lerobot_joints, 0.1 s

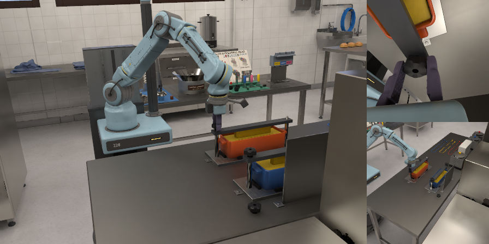R joints -46 40 -25 88 1 65 95, 547 283 137, 0 0 -100, 99 -13 0, 34. Torso joints 532. Base. Camera 1532 -162 533, -90 29 -33, 32 95 -4
{"j1.pos": -45.7, "j2.pos": 40.1, "j3.pos": -24.8, "j4.pos": 88.4, "j5.pos": 1.5, "j6.pos": 65.4, "j7.pos": 95.0, "grip.pos": 48, "t1.pos": 531.7, "forward.pos": 0.0, "left.pos": 0.0, "turn_left.pos": 0.0}

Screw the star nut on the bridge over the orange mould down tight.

{"j1.pos": -50.3, "j2.pos": 41.0, "j3.pos": -32.8, "j4.pos": 89.9, "j5.pos": 7.3, "j6.pos": 66.3, "j7.pos": 116.7, "grip.pos": 0, "t1.pos": 531.7, "forward.pos": 0.0, "left.pos": 0.0, "turn_left.pos": 0.0}
